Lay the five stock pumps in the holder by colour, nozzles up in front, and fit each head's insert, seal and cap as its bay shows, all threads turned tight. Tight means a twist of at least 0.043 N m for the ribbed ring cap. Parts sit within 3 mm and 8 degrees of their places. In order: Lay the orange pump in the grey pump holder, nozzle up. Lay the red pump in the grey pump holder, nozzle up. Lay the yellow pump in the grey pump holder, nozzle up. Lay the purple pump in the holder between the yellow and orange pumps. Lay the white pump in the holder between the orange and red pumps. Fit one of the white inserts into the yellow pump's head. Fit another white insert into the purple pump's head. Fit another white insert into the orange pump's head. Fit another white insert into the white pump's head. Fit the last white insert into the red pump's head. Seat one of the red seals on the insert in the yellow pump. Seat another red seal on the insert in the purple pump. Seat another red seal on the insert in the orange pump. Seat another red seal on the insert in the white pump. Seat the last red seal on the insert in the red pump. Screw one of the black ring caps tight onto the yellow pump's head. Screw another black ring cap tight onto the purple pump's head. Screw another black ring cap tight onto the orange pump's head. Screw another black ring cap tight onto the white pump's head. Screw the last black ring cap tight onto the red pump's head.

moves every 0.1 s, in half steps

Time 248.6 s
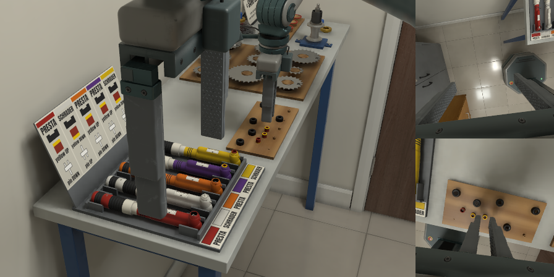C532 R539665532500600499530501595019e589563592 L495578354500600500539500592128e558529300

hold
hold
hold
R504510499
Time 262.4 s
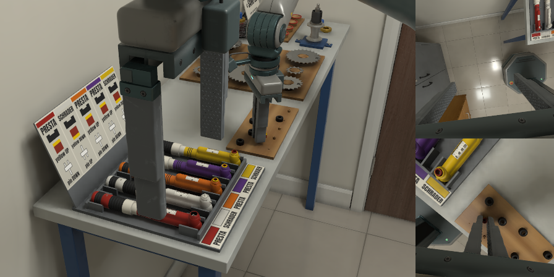C532 R533671519500600500478500598011e574567583 L495578354500600500539500592128e558529300

R502448498
R499426494500502500500
R489410471500508500500
R475406447500516500500e471438460
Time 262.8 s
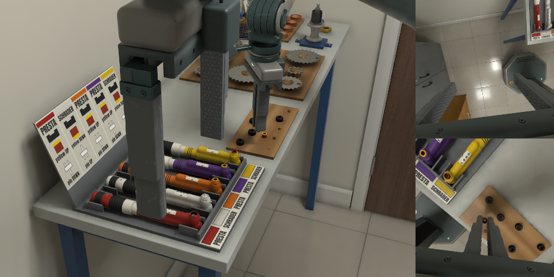C532 R532662518500600500479500598011e575561583 L495578354500600500539500592128e558529300

R461424415500522500500e439444436
R451448395500528500500e416456415
R445472382500532500500e404474405
R442488375498534500500e402486396
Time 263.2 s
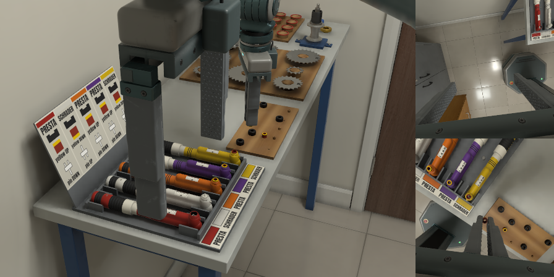C532 R525652503500600501493499600011e564553571 L495578354500600500539500592128e558529300

R442496373498534500500
R441498373498534502500
R441498373498534502500
R441498373500534502500e424504384
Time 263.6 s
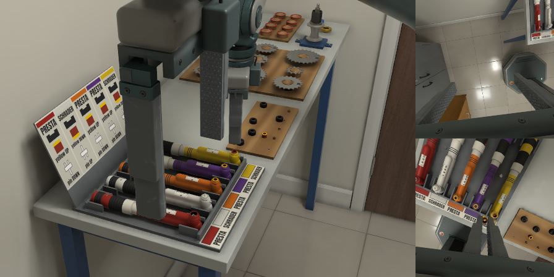C532 R515652483501600500512500599011e550552554 L495578354500600500539500592128e558529300

R442498375500532502500e431504381
R445500382500532502500e439508383
R451502393498528502500e450510397
R458508409498524502500
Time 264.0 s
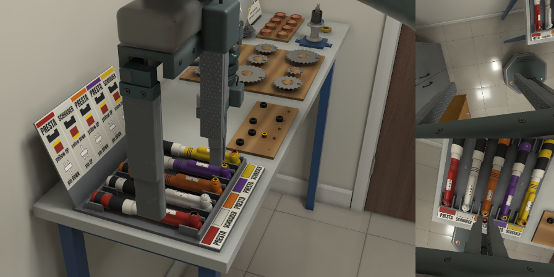C532 R507652466501600501527499596011e539553535 L495578354500600500539500592128e558529300

R468516431498518502500
R479522451500514502500
R487520471
hold
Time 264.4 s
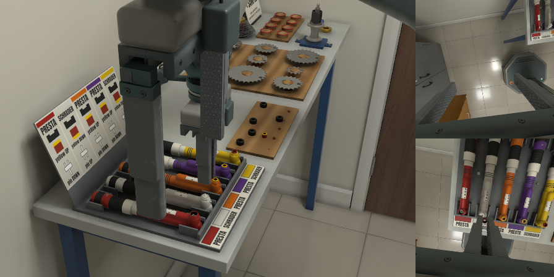C532 R501655454500600500537500593011e535556526 L495578354500600500539500592128e558529300

hold
hold
hold
R504510501
R504522501
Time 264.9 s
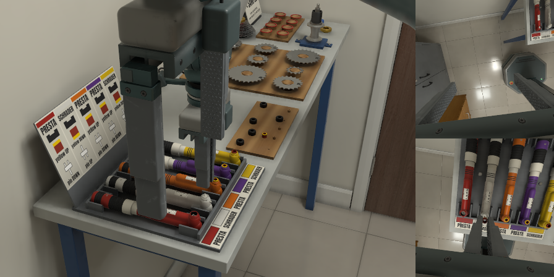C532 R501656454500600500538500593011e535556525 L495578354500600500539500592128e558529300

R504530501
R502530500500504500500
R502522500500516500500
R502514500500532500500
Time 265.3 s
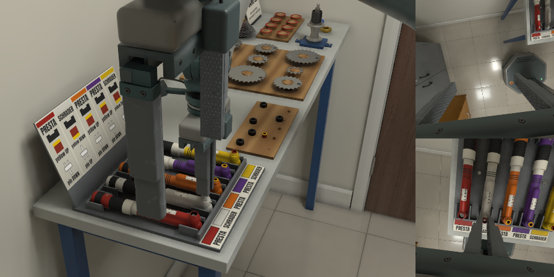C532 R501661454500600500540500592011e534559525 L495578354500600500539500592128e558529300

R504508501500544500500
R504504501500550502500
R504506501500552500500e500492490
R504506501500550500500
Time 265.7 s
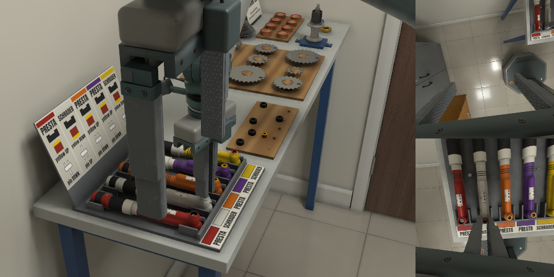C532 R501661453500600500561500579011e534558524 L495578354500600500539500592128e558529300

R502506502498538500500
hold
hold
hold
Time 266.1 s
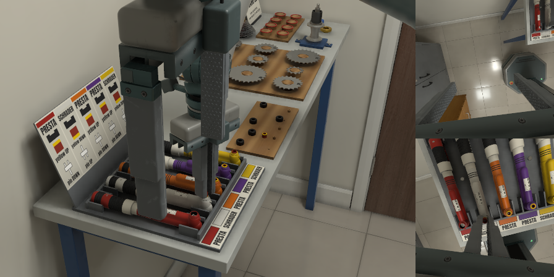C532 R501662454500600499573501568011e534557523 L495578354500600500539500592128e558529300

hold
hold
R504508501500516500500
R504510501500532500500
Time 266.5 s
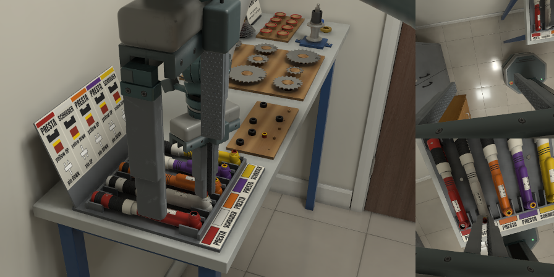C532 R501662454500600499576501565011e534557523 L495578354500600500539500592128e558529300

R504514501500546500500
R504516501500550500500
R504518501500552500500
R504520501500542500500
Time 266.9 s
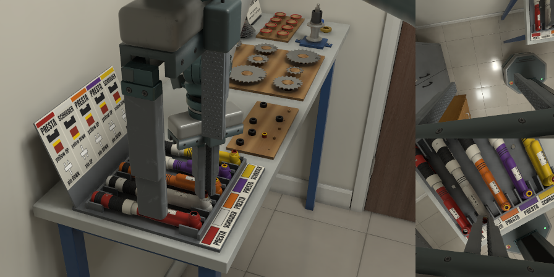C532 R501662453499600500590501543011e534556522 L496578354500600500539500592128e558529300

R504520501500492498500e495514495
R504520501500430498500e492530500
R504522503500382498500e492540511
R504522501500358500500e492544513
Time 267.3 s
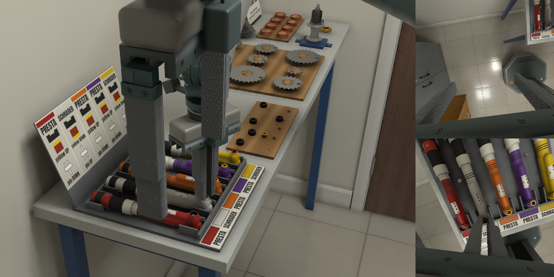C532 R501663453500600500571500570011e534558523 L495578354500600500539500592128e558529300

R504520503500348500500e493544515
R504520501500352500500e492546511
R504518501500390500500e494536509
R504518501500434500500
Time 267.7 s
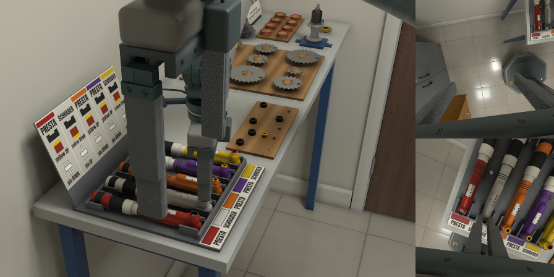C532 R501663454500600500509500600011e533562525 L495578354500600500539500592128e558529300

hold
hold
hold
hold
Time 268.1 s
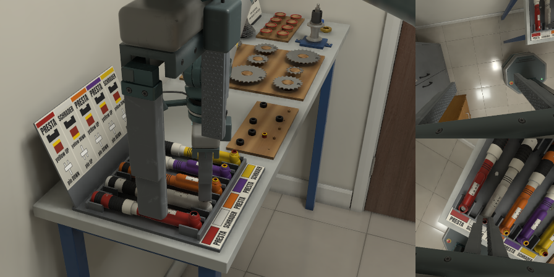C532 R501663454499600500501500600011e533563525 L496578354500600500539500592128e558529300

R504516501500544498500
R504516501500592500500
R504516501500632500500e499486484
R504514503500648500500e499482482
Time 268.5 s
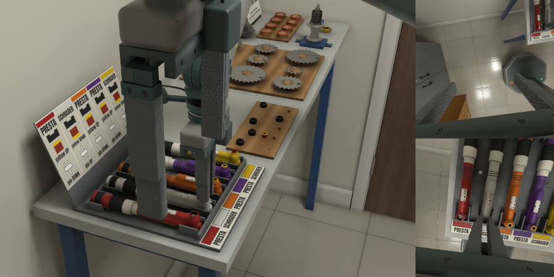C532 R501664454500600500545500589011e533562524 L495578354500600500539500592128e558529300

R504514501498652500500e500476478
R504514501498638500500
R504514501498562500500
R504516501500474500500
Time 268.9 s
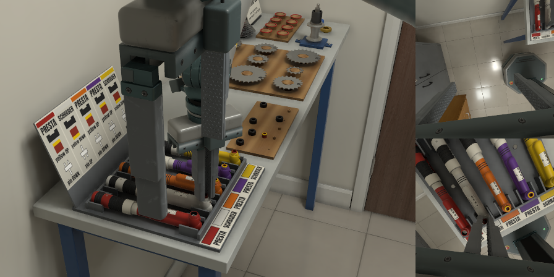C532 R501664454500600500588500548011e534557522 L495578354500600500539500592128e558529300

R504516501500402500500
R504518501500364500500e493540513
R504518503500350500500e493540513
R504520503500352500500e494540511
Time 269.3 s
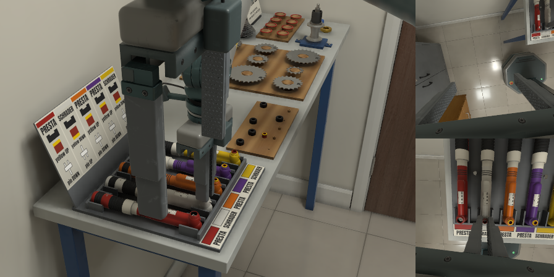C532 R501664453500600500538500592011e533561524 L496578354500600500539500592128e558529300

R504520503500390500500e495534507
R504520503500434500500
hold
hold
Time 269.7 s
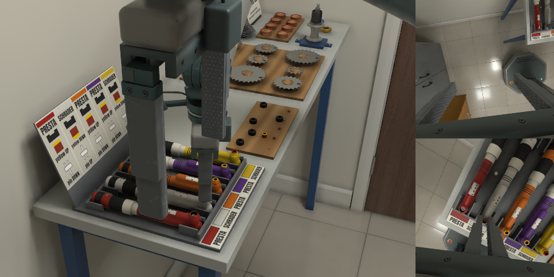C532 R501664453500600500502500600011e533563525 L496578354500600500539500592128e558529300

hold
hold
R504510503
R504500503
R504498503
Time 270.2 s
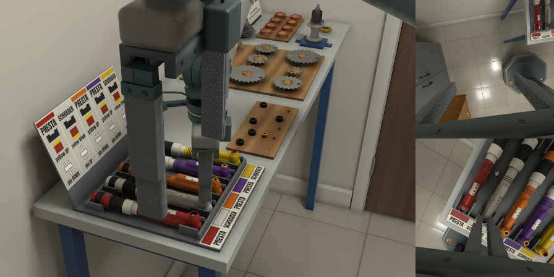C532 R501664453500600500501500600011e533563525 L495578354500600500539500592128e558529300

R504498503500498500510
R504498503500498500508
hold
hold
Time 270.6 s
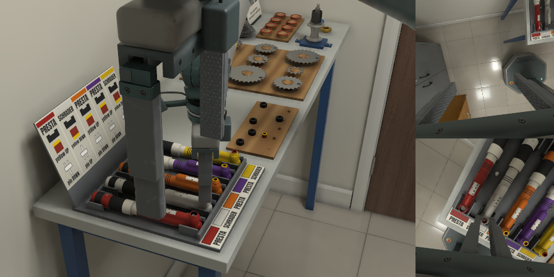C532 R501664454500600500500500600019e533563526 L495578354500600500539500592128e558529300

R502496500
R502490500
R502482500
R502482500
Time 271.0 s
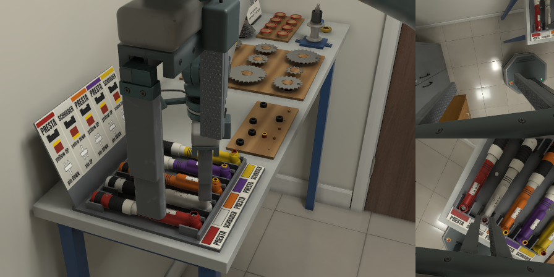C532 R501662454500600500500500600019e533563526 L495578354500600500539500592128e558529300

hold
hold
hold
R502498500500500500482
hold
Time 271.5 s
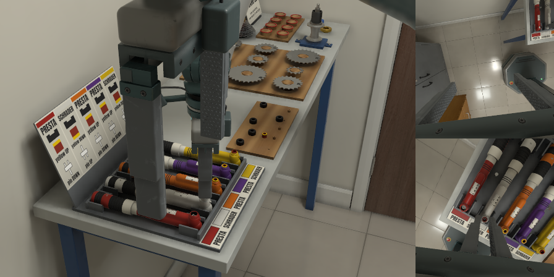C532 R501661454500600500500500600019e533562526 L495578354500600500539500592128e558529300

hold
hold
R504500501
R504506501
R504512501
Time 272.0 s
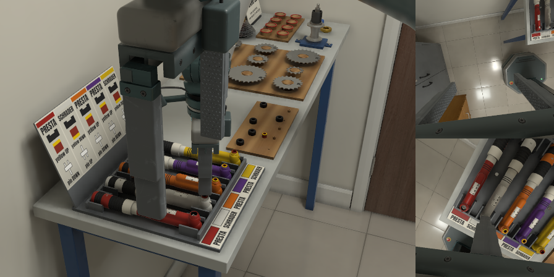C532 R501661454500600500500500600000e533562526 L495578354500600500539500592128e558529300

R502514502
R502514502500506500500
R502510502500532500500
R502512502500562500500
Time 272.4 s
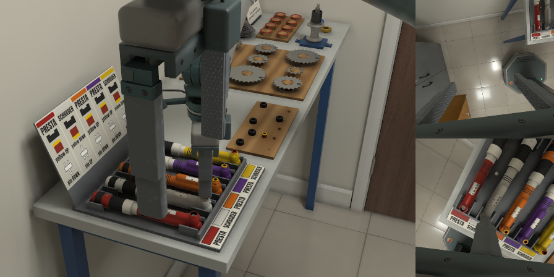C532 R501663454500600500504500600000e533563526 L496578354500600500539500592128e558529300

R502512502500586500500e498490487
R502514500500598500500
R504514501500602500500
R504516501500590500500
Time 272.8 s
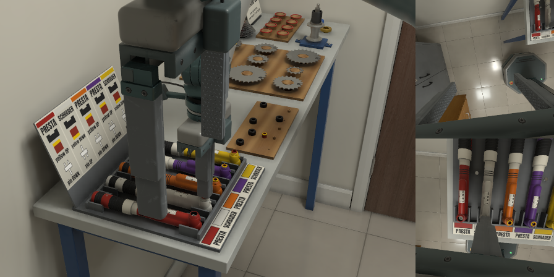C532 R501663454500600500550500587000e533560524 L495578354500600500539500592128e558529300

R504516503500526500500
R504516503500452500500e496520501
R504516503500392500500e495532507
R504516503500376500500e494536509
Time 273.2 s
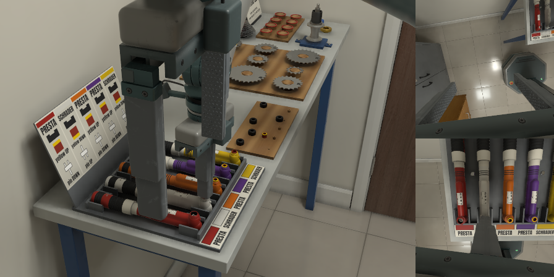C532 R501663454500600500545500589000e533561524 L495578354500600500539500592128e558529300

R504516503500442500500e495522503
R504516501500528500500e497506493
R504518501500600500500e499490486
R504518501500620500500
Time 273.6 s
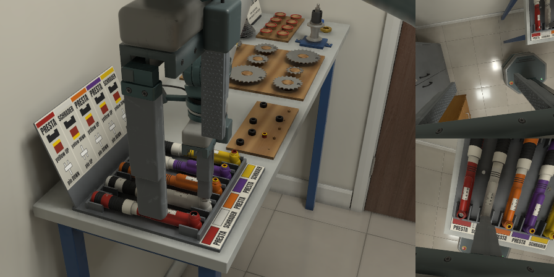C532 R501663453499600500538500593000e533561524 L496578354500600500539500592128e558529300

R504518503500556498500
R504516503500470500500
R504516503500400500500e494532509
R504518503500372500500e494536509
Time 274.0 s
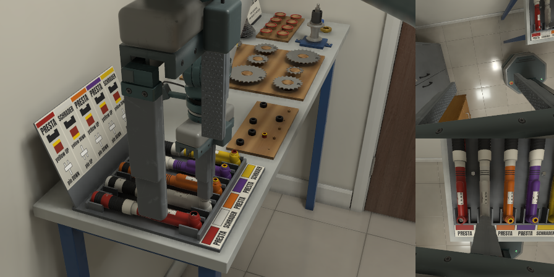C532 R501663453499600500544500590000e533561524 L495578354500600500539500592128e558529300

R504518503500398500500
R504516503500438498500
hold
hold
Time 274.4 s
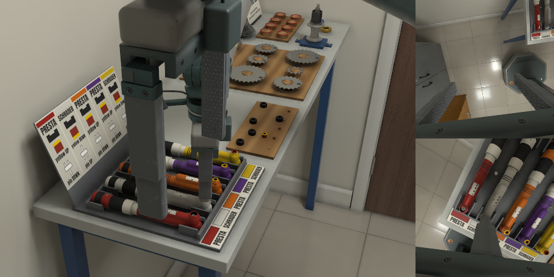C532 R501663453500600500502500600000e533563525 L496578354500600500539500592128e558529300

hold
hold
R502506502
R503494505
R503482507
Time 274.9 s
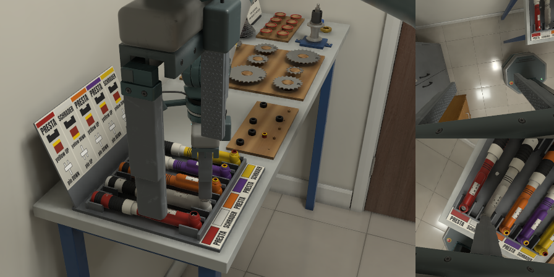C532 R501663453500600500501500600000e533563525 L495578354500600500539500592128e558529300

R506470509
R513468519500502502500
R519474530500504502519
R523484541500506500500
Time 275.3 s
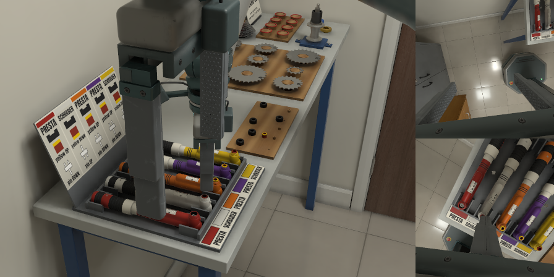C532 R502659456500600500501500600013e535560528 L495578354500600500539500592128e558529300

R529490552500508500500
R540496577500512500500e531482565
R552498601500516500500e545478588
R565498622500520500500
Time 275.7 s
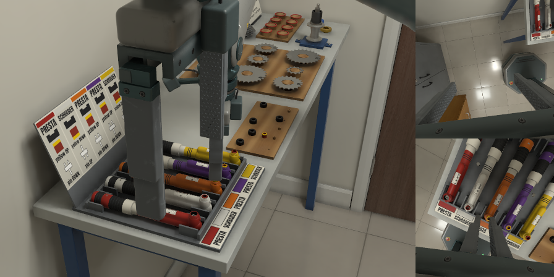C532 R507658466500600500507500600019e539557538 L495578354500600500539500592128e558529300

R571498633500520500500
R574498638500522500500
R573500640500522498500e587490620
R573498640500522498500e595490613
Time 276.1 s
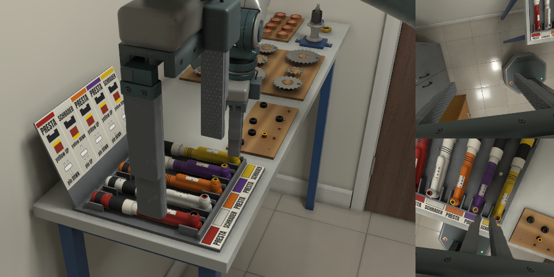C532 R518658488499600499519501598019e551555558 L495578354500600500539500592128e558529300

R573498640500522498500e603492611
R576500638500522498500e610496606
R574502634500520498500
R566510622502518500500
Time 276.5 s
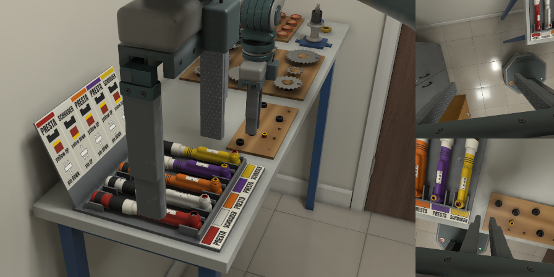C532 R529658509500600499530501595019e569554576 L495578354500600500539500592128e558529300

R557520606502516500500
R542536577502512500500
R527546550500508498500
R516538525
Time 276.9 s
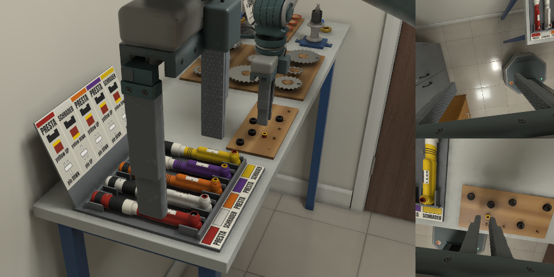C532 R536663523499600499537501593019e581558586 L495578354500600500539500592128e558529300

hold
hold
hold
hold
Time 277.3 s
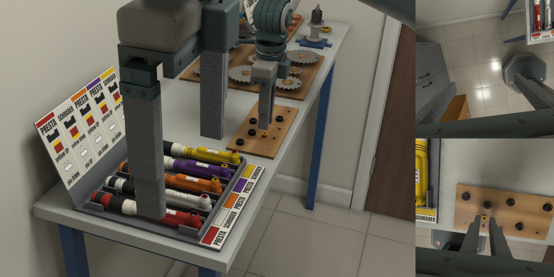C532 R537666525500600500538500593019e582560587 L495578354500600500539500592128e558529300

hold
R502512498
R504522499e489510496
R504530499
